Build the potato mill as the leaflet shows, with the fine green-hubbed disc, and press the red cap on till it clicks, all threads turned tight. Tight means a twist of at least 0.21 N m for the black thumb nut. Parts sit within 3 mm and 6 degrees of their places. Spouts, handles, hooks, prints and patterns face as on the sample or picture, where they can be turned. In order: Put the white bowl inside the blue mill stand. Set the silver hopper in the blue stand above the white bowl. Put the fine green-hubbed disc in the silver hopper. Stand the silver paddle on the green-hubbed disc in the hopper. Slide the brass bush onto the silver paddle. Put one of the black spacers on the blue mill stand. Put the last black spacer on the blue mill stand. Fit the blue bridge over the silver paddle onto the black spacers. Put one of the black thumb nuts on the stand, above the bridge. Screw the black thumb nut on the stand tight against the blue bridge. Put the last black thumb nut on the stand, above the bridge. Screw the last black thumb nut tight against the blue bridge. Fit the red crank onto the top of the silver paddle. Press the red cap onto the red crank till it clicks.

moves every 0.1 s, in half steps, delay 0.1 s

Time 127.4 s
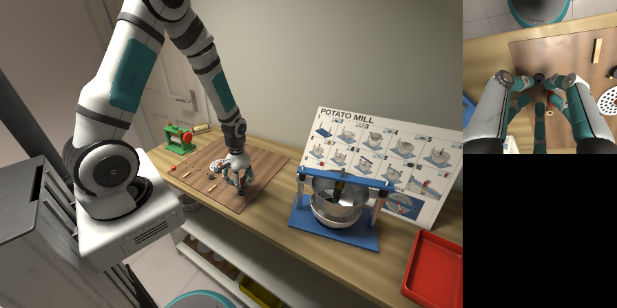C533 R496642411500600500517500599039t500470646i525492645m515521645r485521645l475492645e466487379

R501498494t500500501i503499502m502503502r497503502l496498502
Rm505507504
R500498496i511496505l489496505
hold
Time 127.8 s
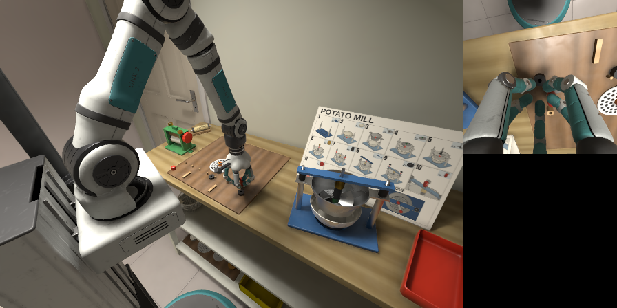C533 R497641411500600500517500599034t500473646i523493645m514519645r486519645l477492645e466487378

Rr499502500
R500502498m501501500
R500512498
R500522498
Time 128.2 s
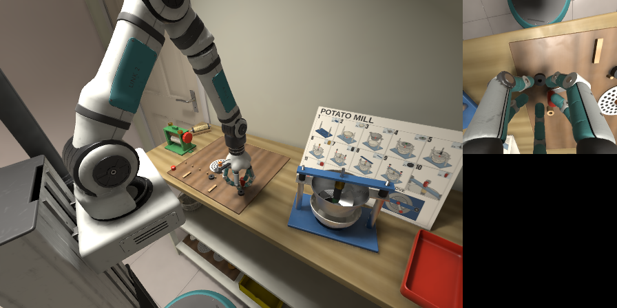C533 R497642411500600500517500599042t500470647i528491647m517523647r483523647l472491647e467487378

R500530496
R500534496
R498536496
R498536498
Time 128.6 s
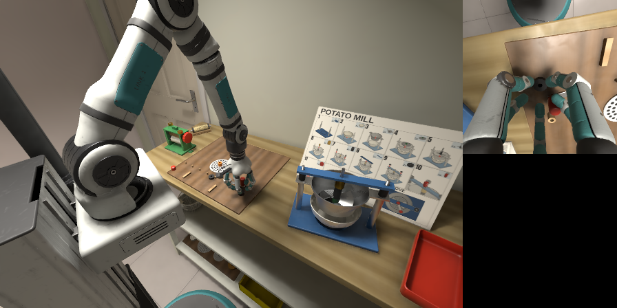C533 R497648411500600500517500599043t500470647i528491647m517524647r483524646l472491647e470491382

R498530498
R500520498
R500508496
hold
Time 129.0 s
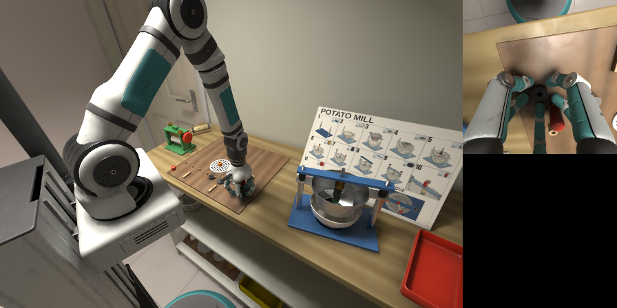C533 R497655411500600500517500599043t500470647i528491647m517524647r483524646l472491647e473496386

R498498496
Rt500503500i498501500m498498500r501499500l502501500
Rt500506500i494502500m497495500r503496500l506502500
Ri495502500r505493500
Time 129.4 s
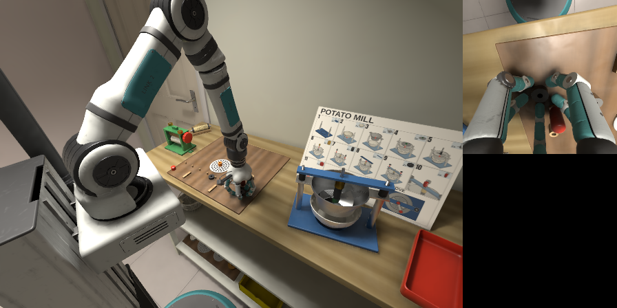C533 R497655411500600500517500598042t500471647i528491647m517524647r483524646l472491647e474497386

Rt500506500i495502500m497495500r504495500l505502500
Rt500506500i494502500m496495500r503496500l505502500
Rt500502499i498501499m498498499r501499499l502501499
Rt500505498i492502497m495494497r505494497l508503497
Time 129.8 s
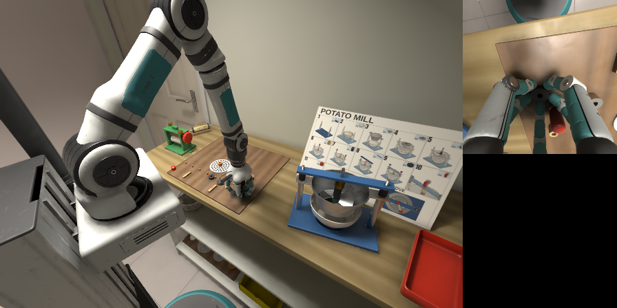C533 R497655411500600500517500599028t500478647i522493647m514518647r487518647l478493647e474497386

Rt500509495i487504493m492489493r509488493l513504493
Rt500513493i482506490m489485490r511484490l518506490
Rt500508496i488504494m493490494r507490494l511503494
Rm493491494
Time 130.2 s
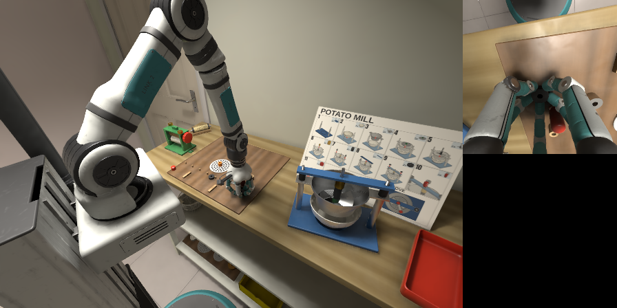C533 R497655411500600500517500599023t500481646i519493646m512516646r488516646l482494646e474497386

hold
Ri489505494
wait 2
R500488498
R500476498
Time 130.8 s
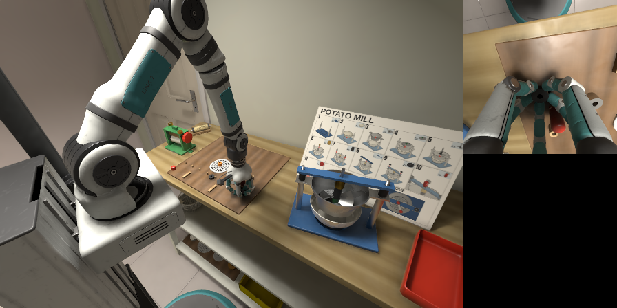C533 R497655411500600500517500599023t500481646i519493646m512516646r488516646l481494646e474497386

R498452496
R498430496
R502410496500496502500
R507400493500494502500t500508496i488505494m493490494r509490494l512503494
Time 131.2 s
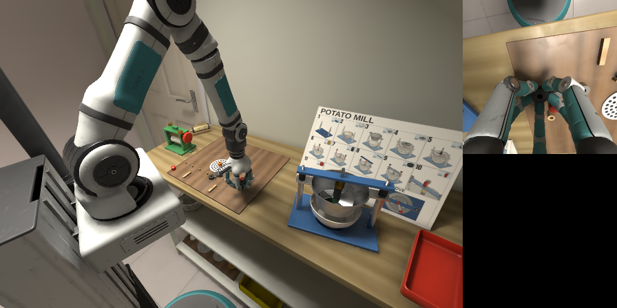C533 R497643411500600500517500599023t500481646i519493646m512516646r488516646l481494646e469489381

R521400488500492500500t500509496i487506493m492489493r510489493l514504493
R534404482500488500500t500511494i485506491m491487491r511487491l516504491
R551412476500486500500i484507491
R562420471500484500500
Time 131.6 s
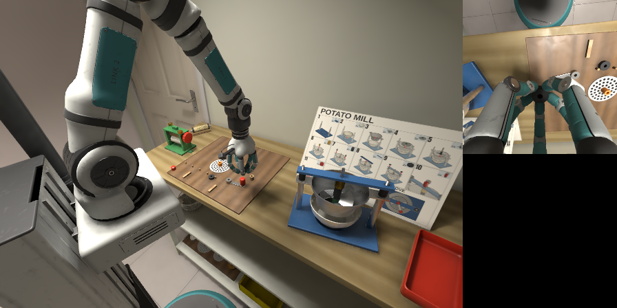C533 R503622408500600500509500600023t500481646i519493646m512516646r488516646l482494646e459478367

R570430466500484500500r511487491
R575436462500484500500
R581444461500484500500
R583450459498484500500
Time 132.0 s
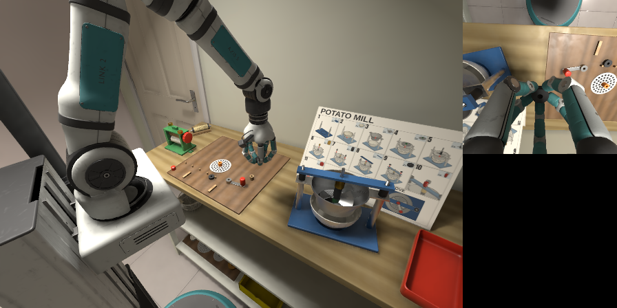C533 R519606401500600501497499600023t500481646i519494646m512516646r488516646l482494646e457475358

R585458458498482500500t500509496i487506493m492489493r510489493l514503493
R587462458500482500500t500510495i485507491m491487492r511487491l515504492
R590464456500484500500t500509496i487506493m492489493r510489492l514503493
R590468456498484498500t500507497i489505494m494491495r508491494l511502495
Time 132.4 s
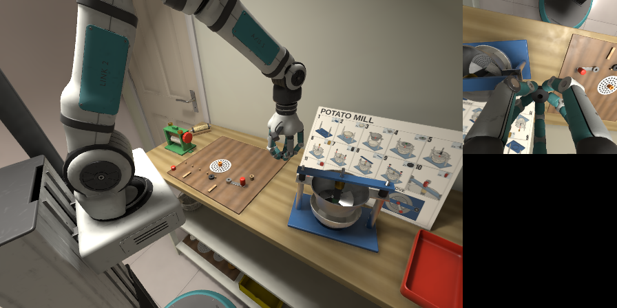C533 R538597392499600500483499599023t500481646i519494646m512516646r488516646l482494646e463476355

R590474456500482498500
R592476456500482498500t500509496i488506493m493490494r509490493l513503493
R594480455500482498500t500508496i489506494m494491495r508491494l511502494
R592484454500482500500
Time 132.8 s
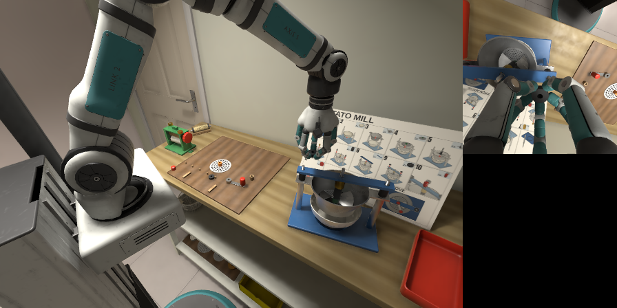C533 R559592383500600500470500595023t500481646i519494646m512516646r488516646l482494646e472480353

R592488454500482500500t500509495i487506493m493489493r510489493l513503493
R594492457498482498500t500510495i485506492m491488492r511488492l515503492
R594498457498482498500t500507496i489505494m493491494r508491494l511502494
R592504456500482498500t500508496i487506493m492489494r509489493l513503494
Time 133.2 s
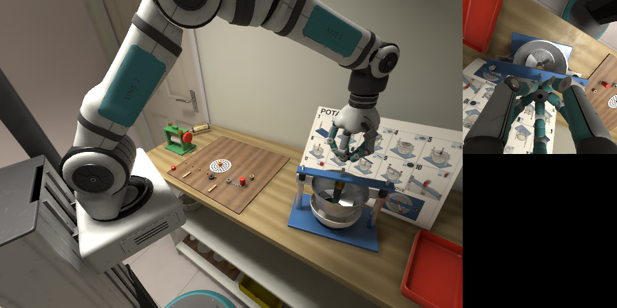C533 R580590374499600500457500590023t500481646i519494646m512516646r488516646l482494646e485489352

R590512456500480498500t500510495i486507492m491488492r511488492l515503492
R585520458500478498500t500511494i484507490m490486491r512486490l516504491
R566532467500480498500
R545540479500484498500
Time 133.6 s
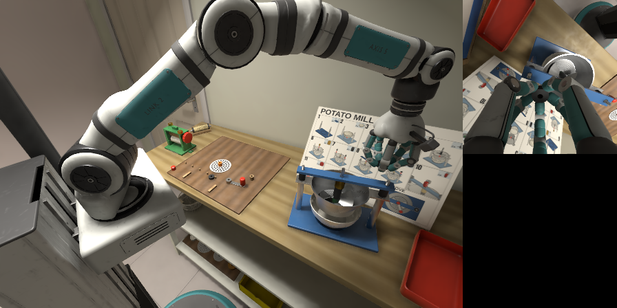C533 R600594364499600500443500582023t500481646i519494646m512516646r488516646l482494646e500505349

R519534490500490498500i484507491
R502522496t500509496i487506493m492489493r510489492l514503493
R496508500t500507497i490506495m494491495r509491494l511502495
R496502502
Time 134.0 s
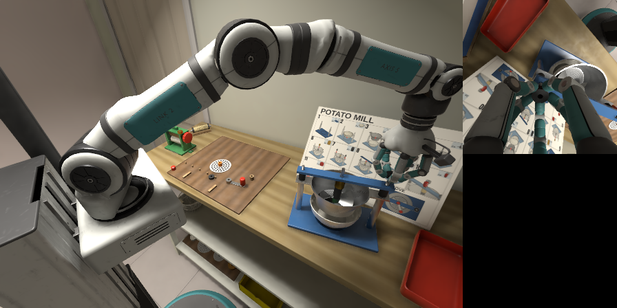C533 R604601362500600500438500579023t500481646i519494646m512516646r488516646l482494646e506513348

Ri489506494m494491494l511502494
Rr508491494
hold
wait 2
R494496501
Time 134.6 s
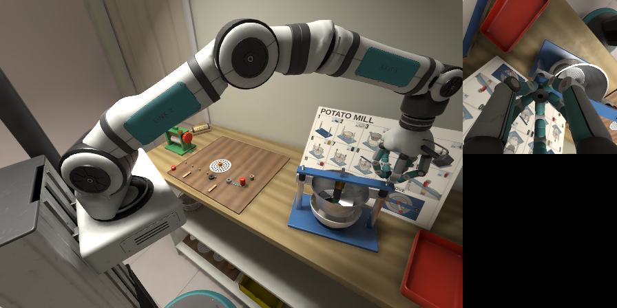C533 R604601363500600500438500579024t500481646i520494646m512516646r488516646l482494646e506513348

hold
hold
hold
R498504498
R498510498
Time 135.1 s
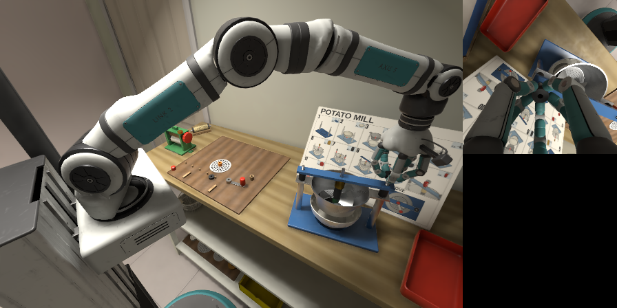C533 R604601363500600500438500579024t500481646i520494646m512516646r488516646l482494646e505513348

R498514500
R498512500
R496506500
hold
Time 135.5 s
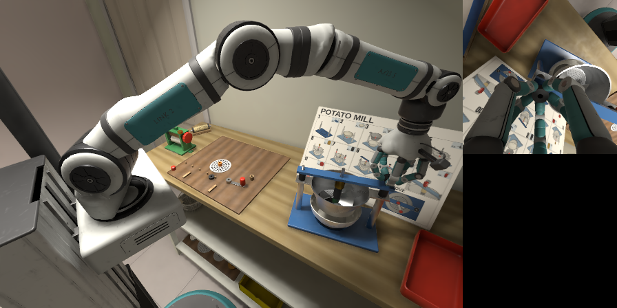C533 R604604363500600500438500579024t500481646i520494646m512516646r488516646l482494646e506514349

hold
R498504500
R498508500500506500500
R498506500500542500500
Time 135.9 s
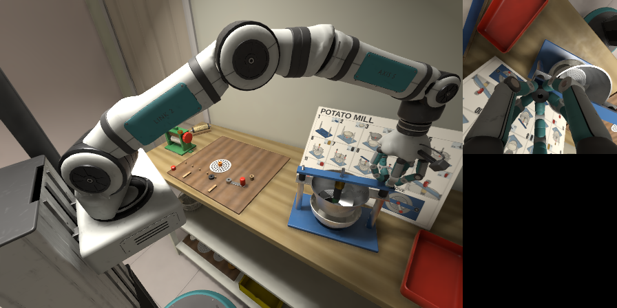C533 R604605363500600500438500579024t500481646i520494646m512516646r488516646l482494646e506514349

R496500500500582500500m493491495l511501495
R496500500500598500500t500508495i487507492m492490494r509489492l513501494
R498500500500602500500t500510495i485508491m491489493r510487491l514502493
R496500500500602500500t500511494i483508490m490487492r511486490l516503491
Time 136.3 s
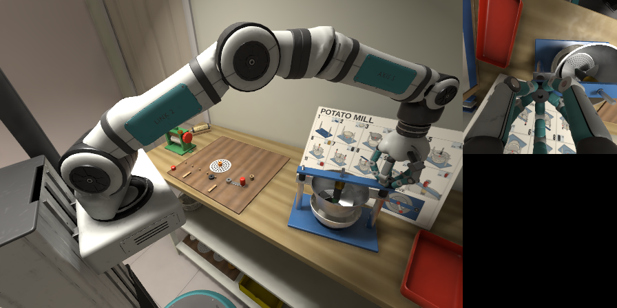C533 R604605363500600500484500599023t500481646i520494646m512516646r489516646l482494646e506515349

R496500500500602500500
R498500500500602500500
R498500500500602500500
R498500500500600500500
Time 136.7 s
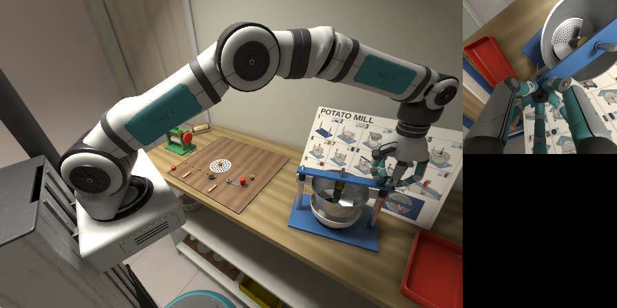C533 R604605363500600500558500581023t500481646i519494646m512515646r488516645l482494646e506515349

R498500500500600500500
R498500500500602500500
R498500500500602500500
R498500500500602498500
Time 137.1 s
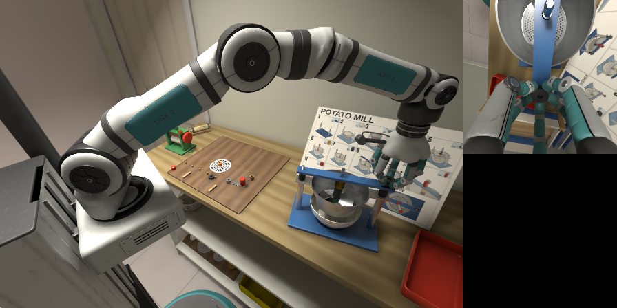C533 R604605363500600500598500518023t500481646i519494646m512515646r488516645l482494646e506515349

R498500500500602498500
R498500500500602500500
R498500500500602500500
R498498500500600500500
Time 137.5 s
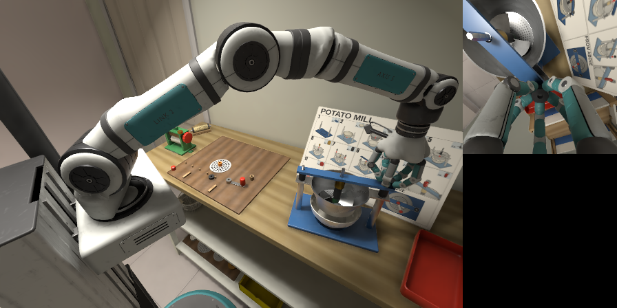C533 R603605363500600500583500444023t500481646i519494646m512515646r488516645l482494646e506515349

R498498500500600500500
R498500500500602498500
R498498500500602498500
R498498500500602500500
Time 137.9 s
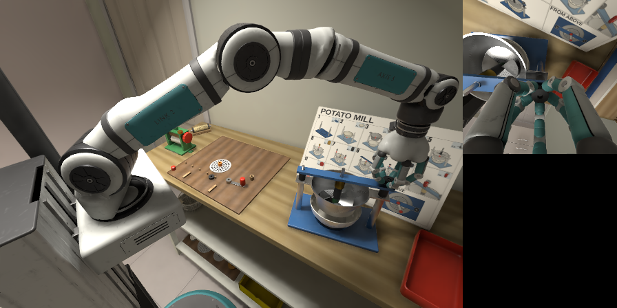C533 R603606363500600500520500402023t500481646i519494646m512516646r488516645l482494646e506515349

R498498500500602500500
R498498500500602500500
R498498500500602500500
R498498498500600500500
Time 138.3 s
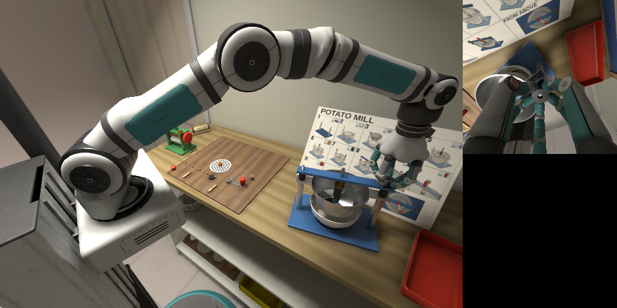C533 R604606363500600500446500416023t500481646i519494646m512516646r488516645l482494646e506515349

R498498498500594498500
R498498500500560498500
R498498500500520500500
Rt500509495i486508491m492489493r511489492l513501493
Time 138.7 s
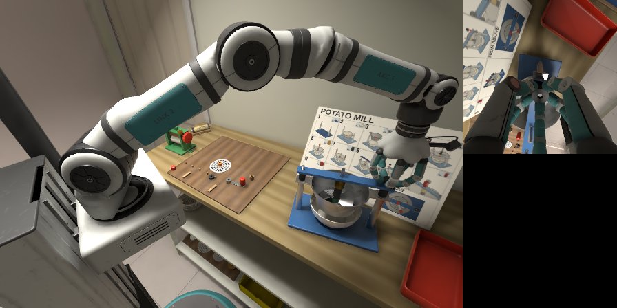C533 R604606363500600500406500465023t500481646i519494646m512516646r488516645l482494646e506514349

Rt500507497i488507493m493491495r509491494l510500495
Rt500505498i491505495m495493496r507493496l508500497
Rt500502500i497502499m498497499r502497499l503500499
R498496500500494500500t500500499i500499500m500500499r500500499l500501500
R498496498500456500500m501500500l500500499
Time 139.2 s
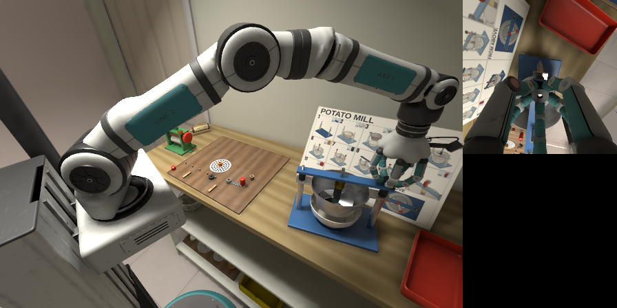C533 R604605363500600500406500465024t500480646i520494646m512516646r488516646l481494646e506515349

R496498498500416500500t500499499i500500499m500500499r500500499l500500499
R496496498500400500500t500499500i501500500m501500500r500500499l500499500
R496496500500396500500t500497500i503499500m502502500r499502500l498499500
R496496500500394500500t500494500i506498500m504505500r497505500l494498500
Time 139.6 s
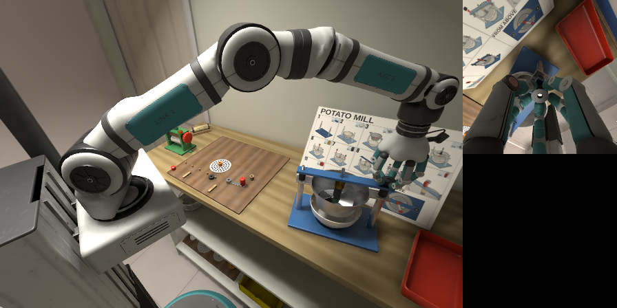C533 R604605363500600500436499423027t500479646i521493646m513517646r486517646l480493646e506515349

R498496500502396500500t500493500m504506500r497506501l493499500
R498498500502396500500t500496500m503504500r498504500l495499500
R496498498500396498500t500498501r499502501
R496498498500396498500m500501500
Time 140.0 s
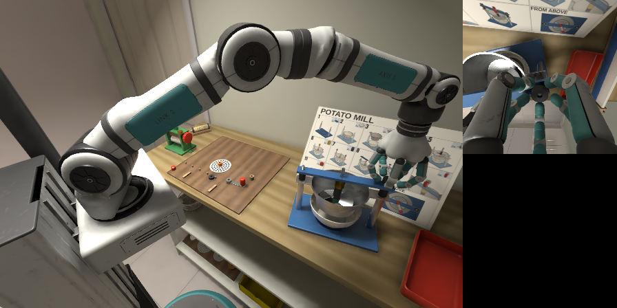C533 R604605363499600500510500401040t500472646i526491646m517522646r484522646l474492646e506515349

R496496500500396500500
R496498500500396500500m499500500
R498498500500396500500l500500501
R498498500500396500500
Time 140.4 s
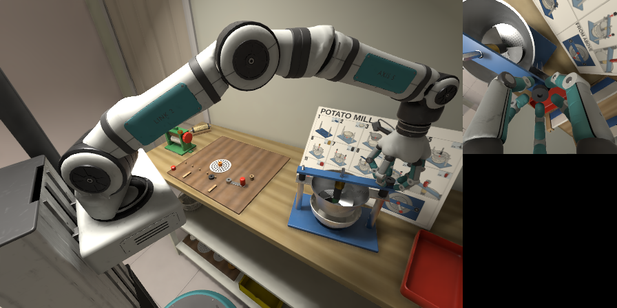C533 R604605363500600500578500438041t500472647i527491646m517523646r483523647l474491646e506514349

R496498500500394500500
R496498500500394500500
R498498500500396500500
R498498500500396500500
